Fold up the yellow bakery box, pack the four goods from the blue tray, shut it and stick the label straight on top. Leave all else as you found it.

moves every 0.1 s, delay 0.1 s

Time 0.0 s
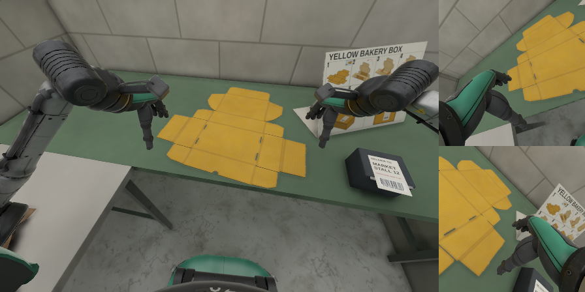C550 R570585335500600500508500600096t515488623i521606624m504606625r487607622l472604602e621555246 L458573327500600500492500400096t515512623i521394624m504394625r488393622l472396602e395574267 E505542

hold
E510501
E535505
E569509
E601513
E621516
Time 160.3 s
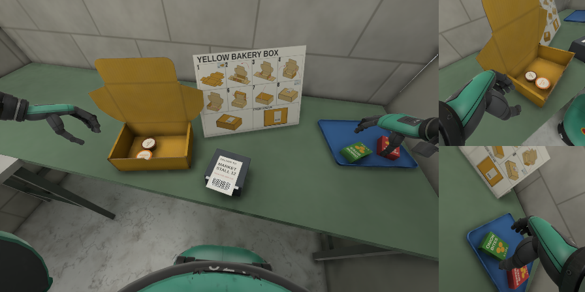C552 R625608333516598515462493592079t515499625i521594626m504593625r488594622l472595607e628535227 L396593335537591480453500412040t515481624i521426625m504426625r487425621l472423610e372528244 E504546

R500526501500501500500t500504500i500496500m500495501r500496500l500496502
R500523500t500504500i500496500m500495501r500496500l501491502
R500521500i500496500m500495500r500496500l501490502
R500513500t500504500i500496500m500495500r500496500l500494500
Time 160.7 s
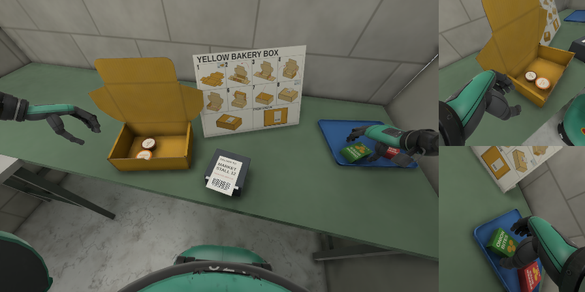C552 R625620334516598514462493592069t515504625i521589626m504587626r488589622l473587609e628538230 L396593335537591480453500412040t515481624i521426625m504426625r487425621l472423610e372528244 E504546

Ri500496500m500495500r500496500l500496500
R500500500t500504500i500496500m500495500r500495500l500496500
Rt500504500i500496500m500495500r500495500l500495500
Rt500504500i500496500m500495500r500495500l500496500
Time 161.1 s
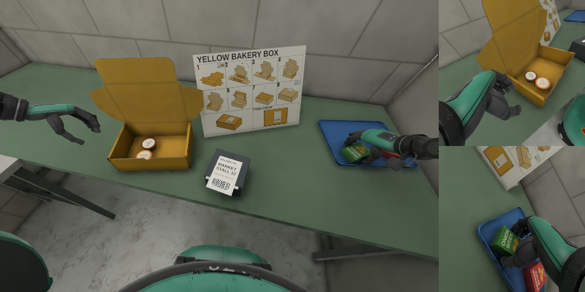C552 R625622334516598515463492592059t515508625i521584626m504581626r488584622l473581609e628538230 L396593335537591480453500412040t515481624i521426625m504426625r487425621l472423610e372528244 E504546

Rt500504500i500495500m500494500r500495500l500496500
Rt500504500i501495500m500494500r500495500l500496500
Rt500499500i501495500m500500499r500495500l500496500
Ri500495500r500495500l500496500
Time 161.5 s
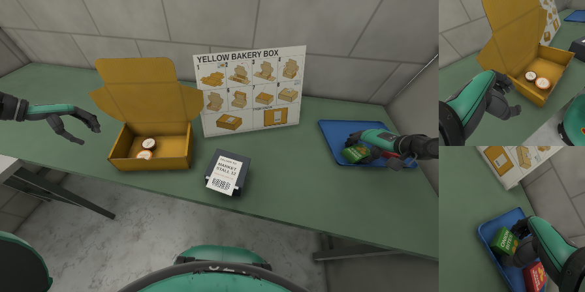C552 R625622334516598515462492592052t515510625i521578626m504577626r488578622l473575609e628538230 L396593335537591480453500412040t515481624i521426625m504426625r487425621l472423610e372528244 E504546

Ri500495500r500495500l500496500
Rt500501500i500499500r500499500l500499500
Rt500507499i500499499m500498500r500499500l500501500
R500497500t501512499i500497499m500497500
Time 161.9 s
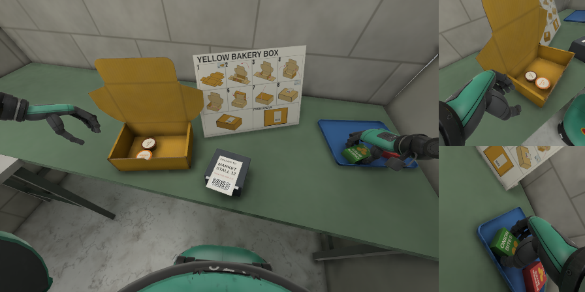C552 R625622334516598515462492592053t515508625i521575626m504577625r488575622l473572609e628538230 L396593335537591480453500412040t515481624i521426625m504426625r487425621l472423610e372528244 E504546

R500482499t501514499i500495499m500497500r500498499
R499465499t500512500i500494500r500497499
R493453499500499500500t499513499i500491499m500495499l500498500
R483452499500496500500r500498500
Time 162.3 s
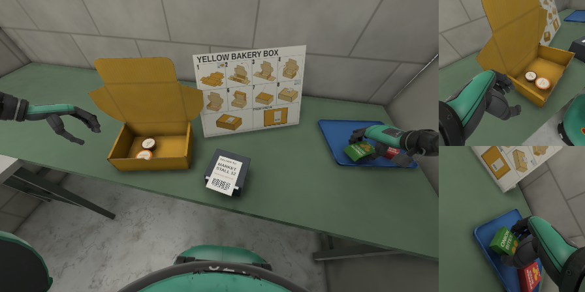C552 R624612333516598515462492592050t516511624i521576626m504576625r487575622l473573609e628534227 L396593335537591480453500412040t515481624i521426625m504426625r487425621l472423610e372528244 E504546

R465464500500493500500
R448479500500490500500i499493499
R437491500499488500500
R435494500499488500500
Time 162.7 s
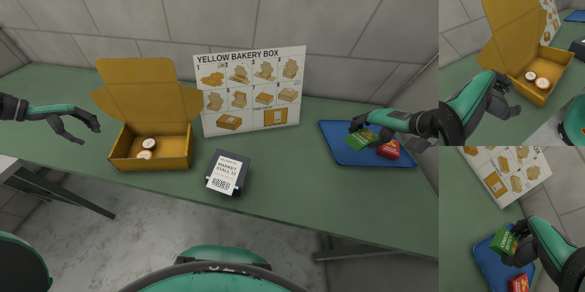C552 R608599334515597516453492588049t515510624i521575625m504575625r487575622l473571609e628533226 L396593335537591480453500412040t515481624i521426625m504426625r487425621l472423610e372528244 E504546

R435496500500488500500
R436496500500488501500
R436496499500488501500e497510524
R436495499500488500500
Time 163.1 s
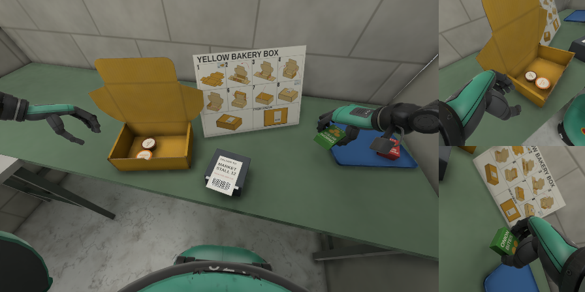C552 R581598334512598518438493578049t515511624i521575625m504575625r487575622l473571609e628538234 L396593335537591480453500412040t515481624i521426625m504426625r487425621l472423610e372528244 E504546

R436494500500488500500
R436496499500488500500
R436495500500488501500
R437495500500488501500e483514540
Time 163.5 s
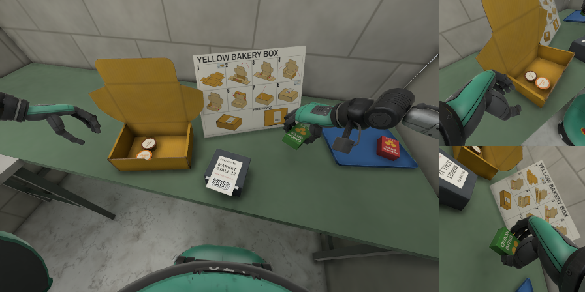C552 R554596334509598520426493567049t515511624i521575625m504575625r487575622l473571609e624544248 L396593335537591480453500412040t515481624i521426625m504426625r487425621l472423610e372528244 E504546

R437496500500488500500e480512542
R436496500500488500500e475512543
R436496500500488500500e471512543
R437497501500487500500
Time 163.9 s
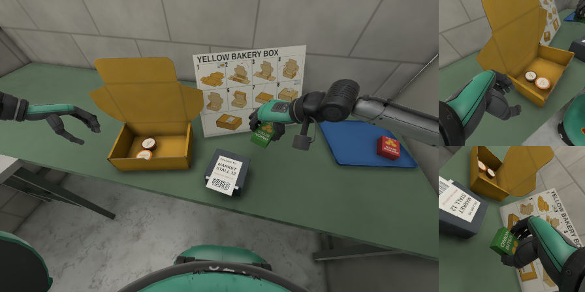C552 R527594335505598521415493553049t515511624i521575625m504575625r487575622l473571609e613549266 L396593335537591480453500412040t515481624i521426625m504426625r487425621l472423610e372528244 E504546

R437498502500487501500
R436498503501487501500
R437499504501487500500
R437500504501486500500
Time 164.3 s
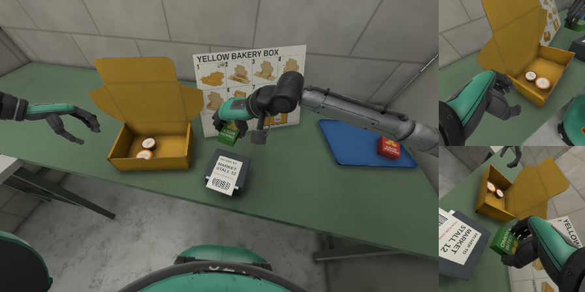C552 R501593336501598522407493536049t515511624i521575625m504575625r487575622l473571609e596553282 L396593334537591480453500412040t515481624i521426625m504426625r487425621l472423610e372527244 E504546

R437500505500486501500e449500528
R437501506500486501500e447498525
R437501507501486501500
R439505506501487501500
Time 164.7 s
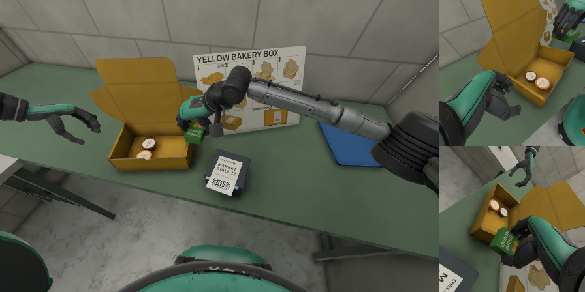C552 R474594338497598521402493516049t515511624i521575625m504575625r487575622l473571609e573553293 L396593335537591480453500412040t515481624i521426625m504426625r487425621l472423610e372528244 E504546

R449514506501489501500t498513499i500493499r501497499
R463527504501492501500
R480538503
R493542502
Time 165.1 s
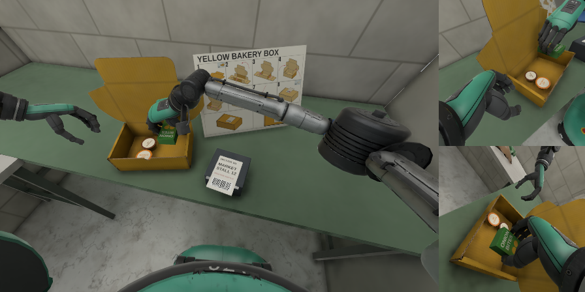C552 R454602339493598520400493501049t514510624i521575625m504575625r488575622l473571609e556557294 L396593334537591480453500412040t515481624i521426625m504426625r487425621l472423610e373527244 E504546

R500540502t500513499r500498500e494515494
R501534501
R500527500
R500521500
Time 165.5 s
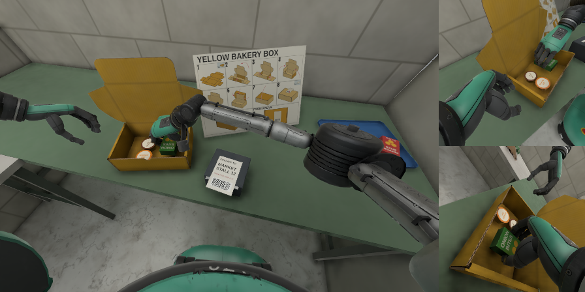C552 R453618340492598521400492501049t514510624i521575625m504575625r488575622l473571609e554563292 L396593335537591480453500412040t515481624i521426625m504426625r487425621l472423610e372528244 E504546

R501511500
hold
hold
R500499500500500499500
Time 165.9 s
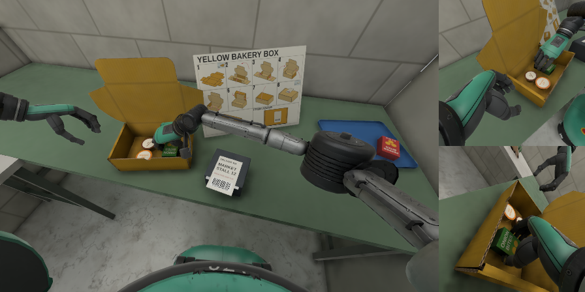C552 R453622340492598521400492501049t514510624i521575625m504575625r488575622l473571609e553565291 L396593335537591480453500412040t515481624i521426625m504426625r487425621l472423610e372528244 E504546

hold
hold
Rt500510499i500495499m500497499
R501498500t500503500i500498500m500499500r500499500
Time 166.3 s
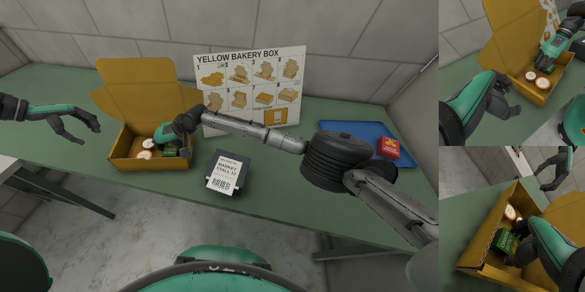C552 R453622340493598521400493501050t514510624i521575625m504575625r488575622l473571609e553564291 L396593335537591480453500412040t515481624i521426625m504426625r487425621l472423610e372528244 E504546

Rt500499500i500501500m500501500r500501500l500501500
R500498500t500499500i500502500m500502500r500502500l500502500
R500498500t500499500i500502500m500502500r500503500l500503500
R500495500t500498500i500502500m500503500r500503500l500503500
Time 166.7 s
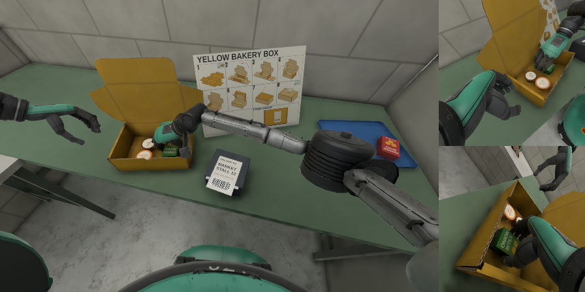C552 R453621340493598521400493501054t514508624i521577625m504577625r488577622l473573609e553564291 L396593335537591480453500412040t515481624i521426625m504426625r487425621l472423610e372528244 E504546

R501482500t500495500i500507500m500507500r500507500l500507500
R501468499t500491500i500513500m500512500r500513500l500517499
R502458499t501488500i500517500m500516500r500517500l500521497
R504456499t501486499i500518500m500518500r500518500l500520494e509480508
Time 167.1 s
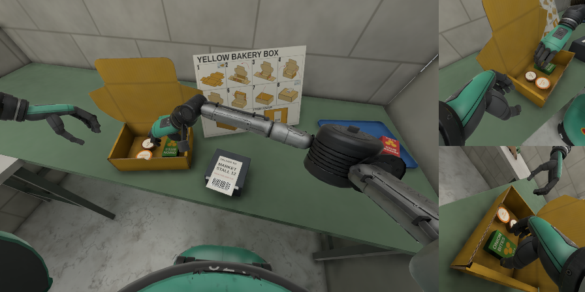C552 R454610340493598521400493502075t514499625i521590626m504589625r488590622l472590609e555560293 L396593335537591480453500412040t515481624i521426625m504426625r487425621l472423610e372528244 E504546

R515460498499505501500t501488498i500516498m500517500r500516499l500514494e520481506
R528468497498511501500
R540480497497515501500l499505497
R546491496496517501500t500499500r500502500
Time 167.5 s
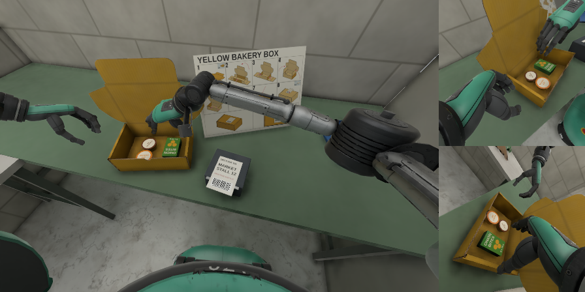C552 R464597339495598520402491515096t515488623i521602625m503606625r488606621l473603603e568554294 L396593335537591480453500412040t515481624i521426625m504426625r487425621l472423610e372528244 E504546

R549497496496518501500
R549497496496519501500
R549497496496519501500
R549497496496519501500
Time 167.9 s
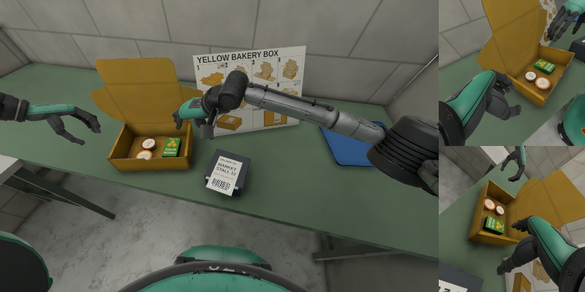C552 R485595337497599516410491542096t515488623i521602626m503606625r487607621l473601604e586555288 L396593335537591480453500412040t515481624i521426625m504426625r487425621l472423610e372528244 E504546

R550498496496519501500e538497479
R552498497497519501500e538495477
R554499497497519501500e537495473
R556499498497519501500e535494470
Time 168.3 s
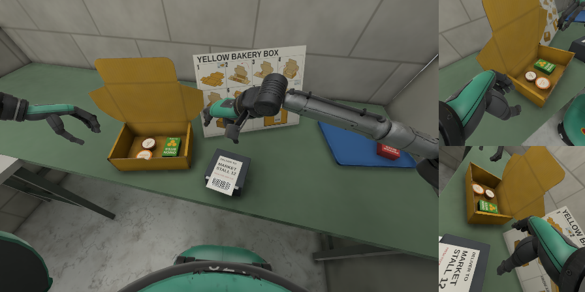C552 R506594336499599513425491565096t515488623i521602626m503606625r487607621l473601604e602553278 L396593334537591480453500412040t515481624i521426625m504426625r487425621l472423610e372528244 E504546

R559500499497519501500
R562502500498519500500
R563504501499518500500
R563504502499517500500
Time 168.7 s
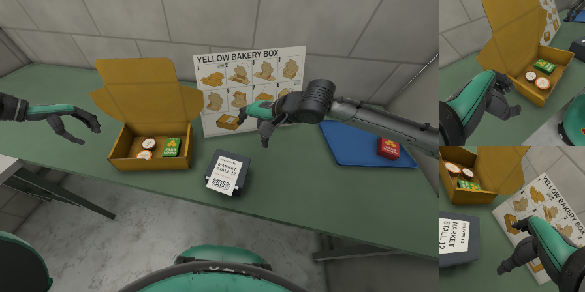C552 R532595336501599511446492584096t515488623i521602626m503606625r487607621l473601604e615550263 L396593335537591480453500412040t515481624i521426625m504426625r487425621l472423610e372528244 E504546

R563505502499517500500
R564505502499517500500
R564505503500516499500
R564505503500516499500
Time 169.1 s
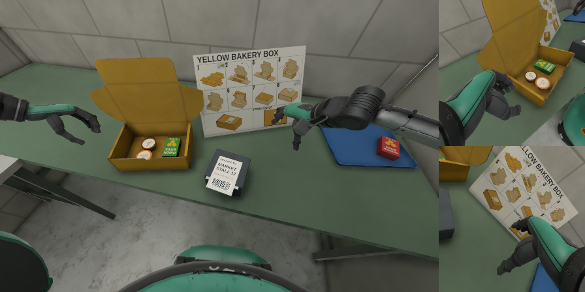C552 R559597336504600509467492594096t515488623i521602626m503606625r487607621l473601604e624545247 L396593335537591480453500412040t515481624i521426625m504426625r487425621l472423610e372528244 E504546

R564505503500517500500
R564504503500517500500
R563505503500517500500
R564505503500517500500
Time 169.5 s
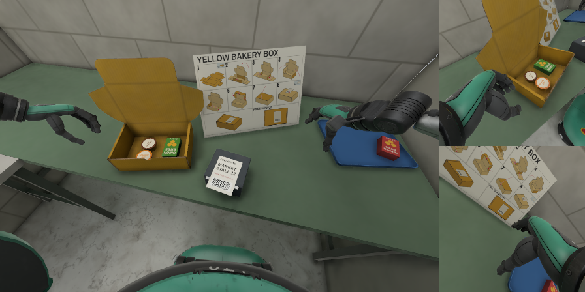C552 R586599337506600508491492599096t515488623i521602626m503606625r487607621l473601604e627540236 L396593335537591480453500412040t515481624i521426625m504426625r487425621l472423610e372528244 E504546

R564505503500517500500
R564505503500517500500
R564505503500517500500
R564505502500517500500
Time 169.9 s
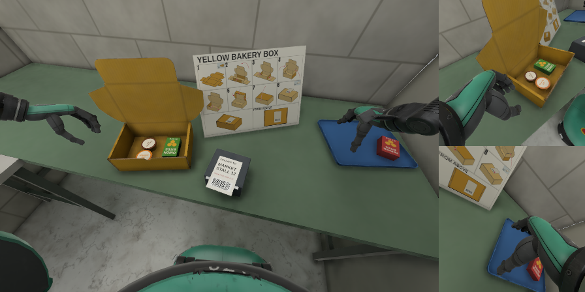C552 R613601338507600506516493598096t515488623i521602626m503606625r487607621l473601604e628536231 L396593335537591480453500412040t515481624i521426625m504426625r487425621l472423610e372528244 E504546

R563505502500516499500
R564505503500517499500
R564505503500517500500
R563505503500516500500
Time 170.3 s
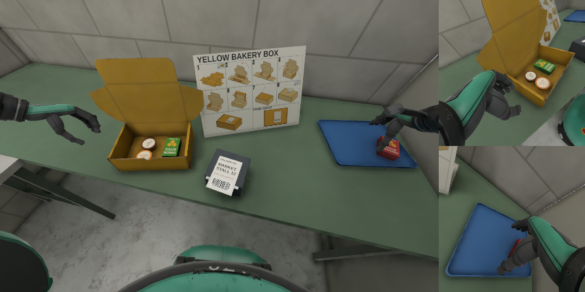C552 R639603339508600504539493592096t515488623i521602626m503606625r487607621l473601604e628537232 L396593335537591480453500412040t515481624i521426625m504426625r487425621l472423610e372528244 E504546

R557504503500515499500
R547503502500513499500e498504512
R527501501
R510500501
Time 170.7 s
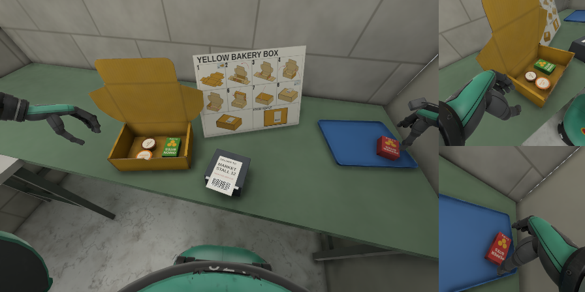C552 R659605340509600502554493584096t515488623i521602626m503606625r487607621l473601604e627539236 L396593335537591480453500412040t515481624i521426625m504426625r487425621l472423610e372528244 E504546

R500501500500501500500
hold
hold
hold
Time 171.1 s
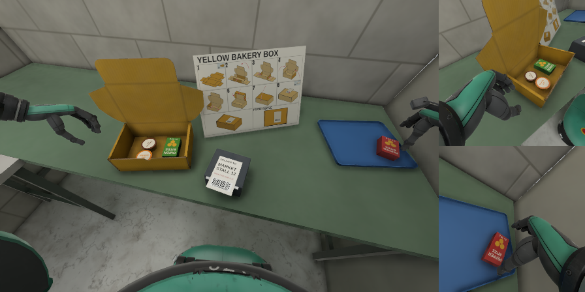C552 R659605340509600502555493583096t515488623i521602626m503606625r487607621l473601604e627539236 L396593335537591480453500412040t515481624i521426625m504426625r487425621l472423610e372528244 E504546

R499511501
R499523501
R499527501500501500500
R499523501
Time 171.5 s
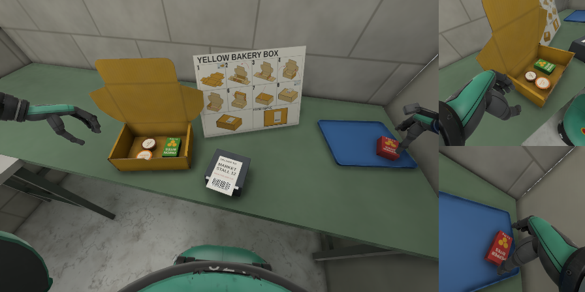C552 R659613340509600502555493583096t515488623i521602626m503606625r487607621l473601604e627542238 L396593335537591480453500412040t515481624i521426625m504426625r487425621l472423610e372528244 E504546

R499519501
R499516501
R500515500
R500514500
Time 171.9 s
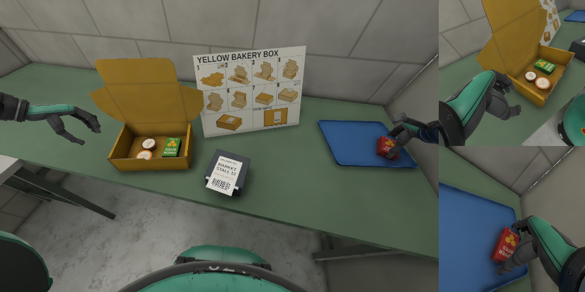C552 R658620340509600502555493583096t515488623i521602626m503606625r487607621l473601604e626544240 L396593335537591480453500412040t515481624i521426625m504426625r487425621l472423610e372528244 E504546

R500508500
hold
R500500499
hold
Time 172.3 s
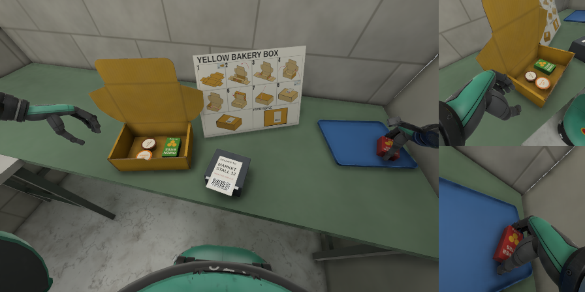C552 R658622340509600502555493583096t515488623i521602626m503606625r487607621l473601604e625545241 L396593335537591480453500412040t515481624i521426625m504426625r487425621l472423610e372528244 E504546

Rt500503501i501500500m501497500r500497500l500497502
Rt500505501i500498500m501495500r500495500l500495503
Ri500498500m500495500r500495500
Rt500505501i500504499m500495500r500495500l500496502
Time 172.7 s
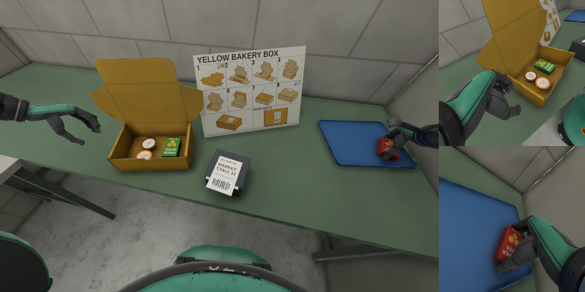C552 R658622340510600502555493583093t515492624i521598627m504602625r488602621l473596606e625545241 L396593335537591480453500412040t515481624i521426625m504426625r487425621l472423610e372528244 E504546

Rt500501500m500495500r500495500l500495502
Rm500495500r500495500l500495502
Rm500495500r500495500
Rm500495500r500495500l500496501
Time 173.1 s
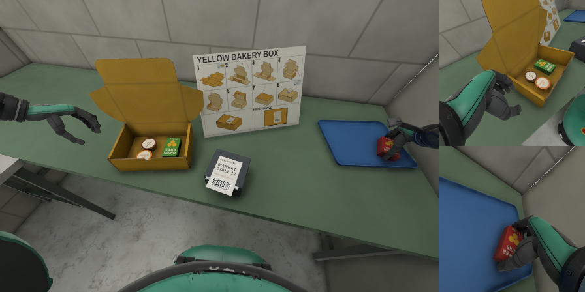C552 R658622340510600502555493583092t515493624i521603625m504596625r488596621l473591609e625545241 L396593335537591480453500412040t515481624i521426625m504426625r487425621l472423610e372528244 E504546

Rm500495500r500495500l500495500
Rm500495500r500495500
Rt500507501i500499500m500501500r500500501l499508498
Rt500513502i500497501m500501500r500502500
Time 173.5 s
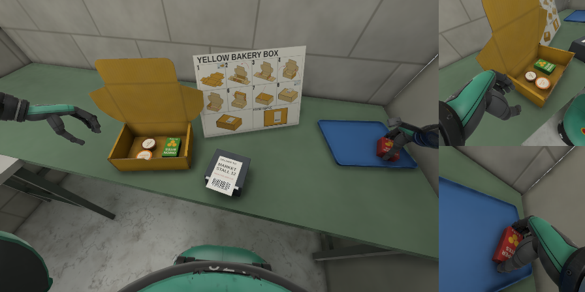C552 R658622340509600502555493583091t516492624i521603625m504592625r488593622l473588609e625545241 L396593335537591480453500412040t515481624i521426625m504426625r487425621l472423610e372528244 E504546

Rt499517503i500495502m500499500r500501500
Rt499512502m500495500r500498500
Ri500496501m500492500l501500500
Ri500498501r500496501
hold
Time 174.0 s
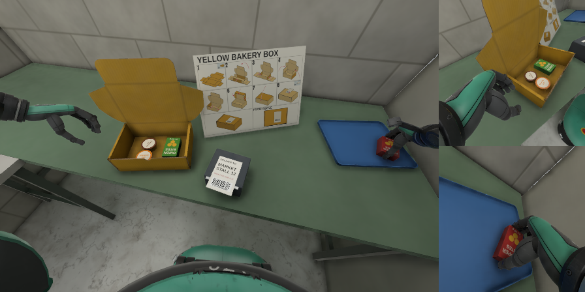C552 R658622340509600502555493583084t516497625i521599626m504595625r487596621l473594608e625545241 L396593335537591480453500412040t515481624i521426625m504426625r487425621l472423610e372528244 E504546

Rt498510501r501496500
hold
R500500500
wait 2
R500482500
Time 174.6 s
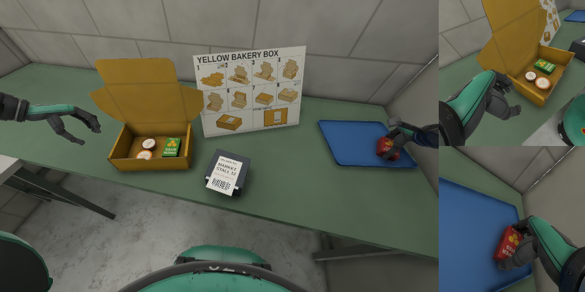C552 R658622340509600502555493583085t516496625i521598627m504594625r488595621l473594607e625545241 L396593335537591480453500412040t515481624i521426625m504426625r487425621l472423610e372528244 E504546

R499464500
R494451499
R483451498500499500500
R464464498500497500500
